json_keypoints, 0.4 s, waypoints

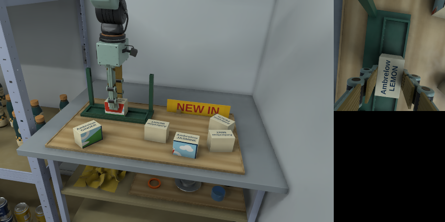R 946 16 82, 0 0 -100, -100 0 0, 49. Camera 116 -294 520, 87 11 -48, 15 -99 5
{"arm": {"points": [946.5, 15.6, 201.7, 980.8, 16.2, 81.7, 911.8, 15.9, 81.8]}}

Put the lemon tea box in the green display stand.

{"arm": {"points": [945.6, 15.6, 198.0, 980.3, 16.2, 78.3, 912.7, 16.0, 77.8]}}
